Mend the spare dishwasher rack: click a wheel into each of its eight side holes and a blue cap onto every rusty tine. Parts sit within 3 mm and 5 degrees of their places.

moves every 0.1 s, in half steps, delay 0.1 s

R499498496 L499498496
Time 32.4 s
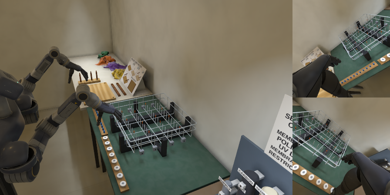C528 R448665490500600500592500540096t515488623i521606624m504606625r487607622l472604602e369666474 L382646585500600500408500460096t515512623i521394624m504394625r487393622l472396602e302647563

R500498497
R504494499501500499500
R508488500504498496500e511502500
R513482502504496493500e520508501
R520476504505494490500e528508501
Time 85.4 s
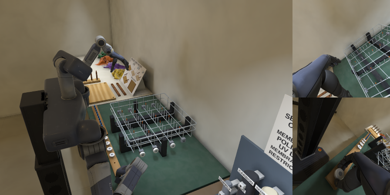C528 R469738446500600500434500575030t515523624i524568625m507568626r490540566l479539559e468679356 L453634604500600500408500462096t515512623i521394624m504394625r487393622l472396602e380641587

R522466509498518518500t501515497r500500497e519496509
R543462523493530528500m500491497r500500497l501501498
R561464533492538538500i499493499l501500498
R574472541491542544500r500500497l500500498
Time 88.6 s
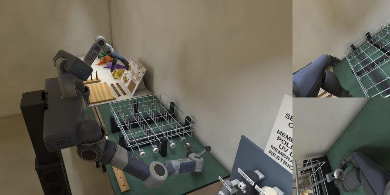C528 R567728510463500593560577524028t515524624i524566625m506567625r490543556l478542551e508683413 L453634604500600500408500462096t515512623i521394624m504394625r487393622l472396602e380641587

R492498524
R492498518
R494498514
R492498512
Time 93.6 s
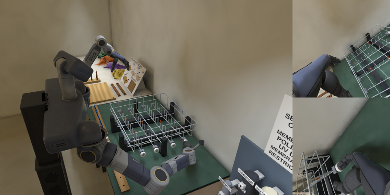C528 R561722514468503595562576518046t515516624i524578625m506578624r490540566l479539560e508681405 L454633602500600500407500462096t515512623i521394624m504394625r487393622l472396602e380641587

R478498518
R500500486i499499501m500500503e498508513
R509494456503490500500m500500503
R514484430499492496500
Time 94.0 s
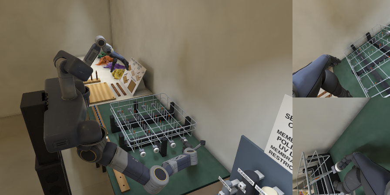C528 R561722513464502593560577522046t515516624i523577626m507578626r490540566l479539560e508681406 L453634604500600500408500462096t515512623i521394624m504394625r487393622l472396602e379641587

R516474409492492491500i501500500m500499499
R515466399486490485500e501462439
R512456393481486477500m500500498e501446434
R506450393476482471500e494438432
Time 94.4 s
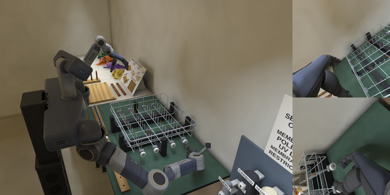C528 R564718495459511591565574521045t515517624i524577626m506577626r490540566l479539560e507677394 L453633604500600500408500462096t515512623i521394624m504394625r487393622l472396602e379641587

R502446391471480469500e492432436
R499446391469480466500e487428439
R495448389466478463500e481426441
R494450388465476462500e474432445
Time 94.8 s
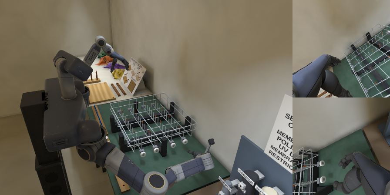C528 R565708470453540579578560516046t515517624i524577626m506577625r490540566l479539560e504662378 L453634604500600500408500462096t515512623i521394624m504394625r487393622l472396602e380641587

R491454388465476462500e464438446
R488456391466476461500e458438446
R484460392465478462500e451438450
R484462392465478462500e445448453
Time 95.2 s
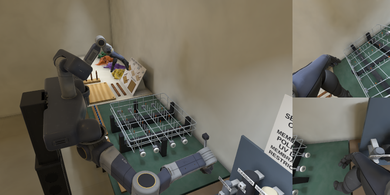C528 R563698444458572555590539517046t515517624i524577626m506577625r490540566l479539560e496646366 L453633603500600500407500462096t515512623i521394624m504394625r487393622l472396602e379641587

R484464395466476463500e441454457
R483468403467478465500
R484476422473482471500
R489482444481488480500
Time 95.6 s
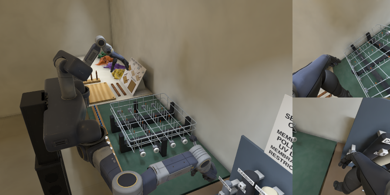C528 R560692420475593527595518525046t515517624i524577626m506577625r490540566l479539560e482636356 L453634604500600500408500462096t515512623i521394624m504394625r487393622l472396602e380641587

R495492472490494490500
hold
hold
hold
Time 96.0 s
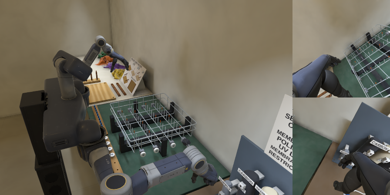C528 R559690412483597517595511529046t515517624i524577626m506577625r490540566l479539560e477634353 L453634604500600500408500462096t515512623i521394624m504394625r487393622l472396602e380641587

R496498498
R496498498
B500502500
B499508498
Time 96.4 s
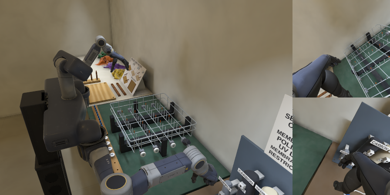C528 R559690412483597517595511529046t515517624i524577626m506577625r490540566l479539560e477634353 L453633604500600500408500462096t515512623i521394624m504394625r487393622l472396602e380641587

B498516497
B497524495
B497532494
B496540492
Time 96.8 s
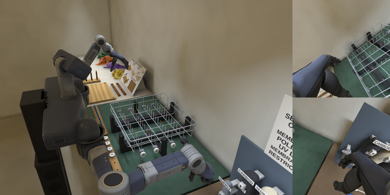C528 R556690416483597517595512528046t515517624i524577626m506577625r490540566l479539560e473634358 L452633608500600500407500463096t515512623i521394624m504394625r487393622l472396602e378641593

B495546491
B495552489
B495557489
B494560488
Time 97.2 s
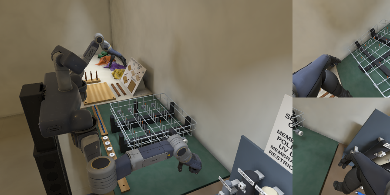C528 R545690430484597518596511525046t515517624i524577626m506577625r490540566l479539560e461634374 L446633625500600500406500465096t515512623i521394624m504394625r487393622l472396602e372641611

B494563487
B494565487
B493566487
B493565487
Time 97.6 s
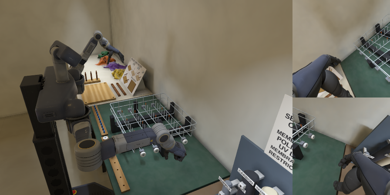C528 R531690449484597518597511521046t515517624i524577626m506577625r490540566l479539560e444634397 L440633648500600500405500469096t515512623i521394624m504394625r487393622l472396602e365641638

B494564487
B494562488
B494559488
B495554489
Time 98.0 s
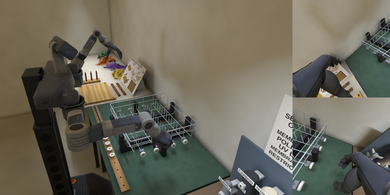C528 R517690470485597519598511518046t515517624i524577626m506577625r490540566l479539560e428634421 L434634673500600500404500473096t515512623i521394624m504394625r487393622l472396602e359641665

B495549490
B496543492
B496536493
B497528494
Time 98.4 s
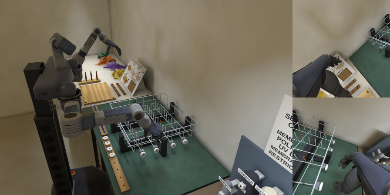C528 R507689487486597519598511515046t515517624i524577626m506577625r490540566l479539560e417634440 L430634692500600499403500476096t515512623i521394624m504394625r487393622l472396602e355641686

B498520495
B499512497
hold
hold
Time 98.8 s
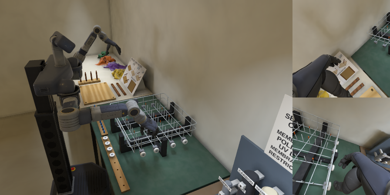C528 R502689494486597519598511513046t515517624i524577626m506577625r490540566l479539560e412634448 L429634700500600499403500477096t515512623i521394624m504394625r487393622l472396602e354641695

hold
hold
hold
hold
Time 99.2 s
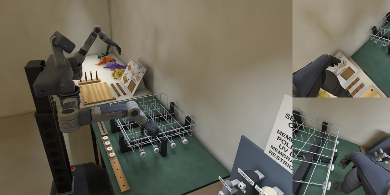C528 R503690493486597520598512513046t515517624i524577626m506577625r490540566l479539560e412634448 L429633699500600500403500477096t515512623i521394624m504394625r487393622l472396602e354641695

hold
Li501500500r500511501l500502501
Li502500500m501500500r500542494l502524507
Li502500500m502500500r502564467l506554496
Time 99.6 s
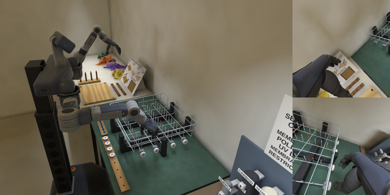C528 R503690494486597519598512513046t515517624i524577626m506577625r490540566l479539560e412634448 L429634700500600500403500477096t515512623i521394624m504394625r488395622l472396603e354641695

Lr503551448l507561468
Lr502524456l504538454
Lr501504479l502512463
Ll500500483
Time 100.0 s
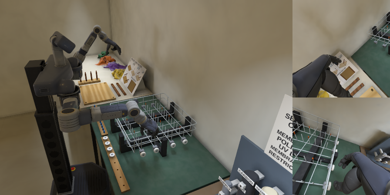C528 R503690493486597519598512513046t515517624i524577626m506577625r490540566l479539560e412634448 L429634699500600500403500477096t515512623i523394624m506394625r490460575l478462577e354641695

Lt500499500i501502501m500501500r500499495l501500494
L498506472500508500500t500491501i501512501m500509500e490496498
L502518429501518499500t500489501i500514501m500512500e466490493
L502528397501524499500t500485501i500512500m500512500e472494493
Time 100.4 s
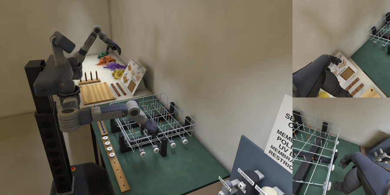C528 R503690493486597519598512513046t515517624i524577626m506577625r490540566l479539560e412634448 L429634697500600500402500480096t515510624i524398625m506396625r490460567l479461560e353641695

L501532378501530499500t500488500i500510499m500512500e496506498
L506534371501532499500t500487500i500511500m500512500e513516505
L507536373500532500500t500487500i500512500m500512500e528512507
L506536374499532499500t500494500i500506500m500510500e537512507
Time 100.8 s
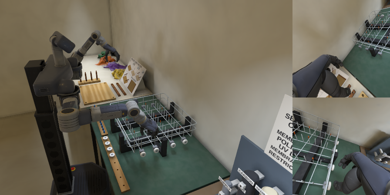C528 R502689493486597519598511513046t515517624i524577626m506577625r490540566l479539560e412634448 L430641672501600502400501501064t515493624i524415625m506413625r490460566l479461559e350641694

L504534373499532499500t500496500i500504500m500505500e548506507
L503534371500532497500t500501500i500501500m501500500e556496505
L504536373501530499500t501489499i499507500m500505499r500500498l500499499e565488505
L504536373500530500500t500498500i500501500m500502500r500500499l500499500
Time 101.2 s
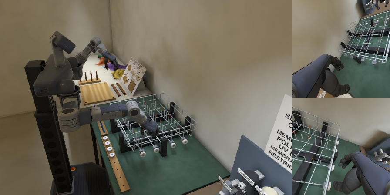C528 R503690493486597519598512513046t515517624i524577626m506577625r490540566l479539560e412634448 L431649644502600502403501525049t515486624i524422625m506421625r490460566l479461559e360642696

L506538374499530499500t500488498i500506499m500507498r500500499l500500499e599488492
L506538374500530497500t499503500i501497500m500499500r500500501l500500501e611482481
L506536374500530497500i500497500e630492469
L504538376499530499500e633494452
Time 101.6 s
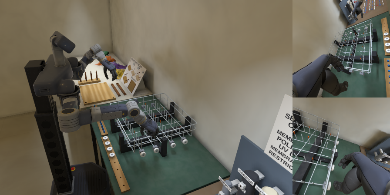C528 R503690493486597519598512513046t515517624i524577626m506577625r490540566l479539560e412634448 L433658616503600503412501547036t515477623i524427625m506426624r490460565l479461559e381638694

L504540376500528500500
L504540376501528499500
L504540376500528497500
L504540376500526497500e598484409
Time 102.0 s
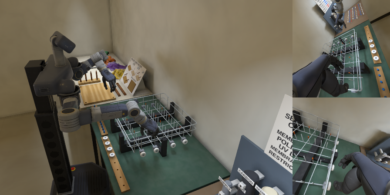C528 R503690493486597519598512513046t515517624i524577626m506577625r490540566l479539560e412634448 L434668584503600503426500567045t515483624i523423625m506423625r490460566l479461560e415633675

L506542377500526497500e587490400
L507544379499526499500e576504396
L508546380499524499500e566518392
L507554384500522497500e555524394
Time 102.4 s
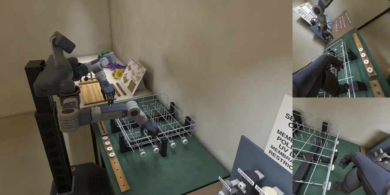C528 R503690493486597520598512513046t515517624i524577626m506577625r490540566l479539560e412634448 L435677560504600503439500579045t515483624i523423625m506423625r490460566l479461560e429631658

L507560390499522496500e542534398
L509566398497522497500e530544409
L510574408499520499500e521550417
L511580421499516499500e514550430
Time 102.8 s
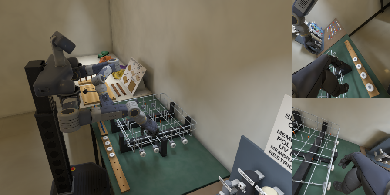C528 R503690493486597520598512513046t515517624i524577626m506577625r490540566l479539560e412634448 L436690535505600503454500589045t515483624i523423625m506423625r490460566l479461560e438638635

L512582434500514497500
L512584448500512497500
L511584462499510499500
L511580476499508499500e497544476
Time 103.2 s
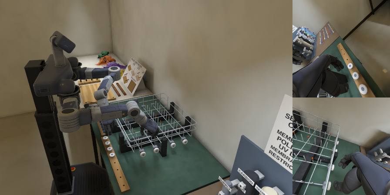C528 R503690493486597520598512513046t515517624i524577626m506577625r490540566l479539560e412634448 L438709519506600503465499594045t515483624i523423625m506423625r490460566l479461560e440649620

L510572488e496534484
L509562495499502499500
L506556497499502499500
L503538500
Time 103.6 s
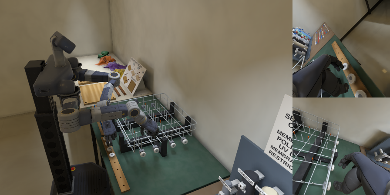C528 R503690493486597520598512513046t515517624i524577626m506577625r490540566l479539560e412634448 L440725515506600503469500595045t515483624i523423625m506423625r490460566l479461560e439658616

L500514503
hold
hold
hold
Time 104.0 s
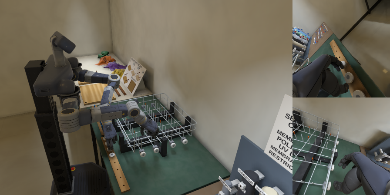C528 R503690493486597520598512513046t515517624i524577626m506577625r490540566l479539560e412634448 L441730515507600502469500595045t515483624i523423625m506423625r490460566l479461560e438661616

hold
hold
L496496501
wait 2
L499502501
L496512504
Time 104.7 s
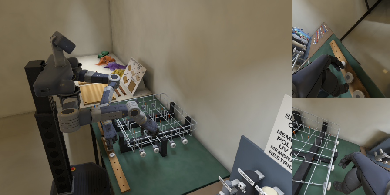C528 R503690493486597520598512513046t515517624i524577626m506577625r490540566l479539560e412634448 L440730515507600502469500595045t515483624i523423625m506423625r490460566l479461560e438661616

L493522504t500496500i500504500m500503500
L493526504t500495500m500504500
L496526501i500504500m500504500
L499520501t500496500i500504500m500504500e499504496
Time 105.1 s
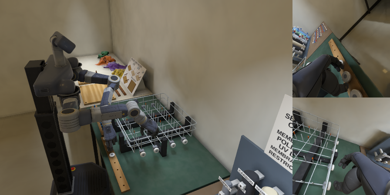C528 R503690493486597520598512513046t515517624i524577626m506577625r490540566l479539560e412634448 L440734516507600502469500595040t515480624i523426625m506425625r490460566l479461560e438664616

L499514501t500497500i500504500m500504500
Lt500497500i500504500m500504500
Lt500497500i500504500m500504500
Lt500501500i500499500m500504500
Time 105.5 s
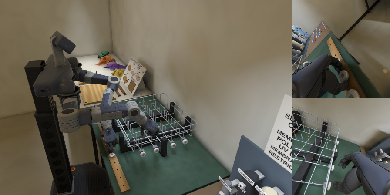C528 R503690493486597520598512513046t515517624i524577626m506577625r490540566l479539560e412634448 L440737516507600502469500595032t515477624i524430625m506431625r490460566l479461560e437665615

Lt501500500i500501500m500499500
Lt501493499i500503499m500501499r500500499l500500499
L497496503t501487498i499506499m500504499r500500497l500500497
L496480501t500489498l501500497
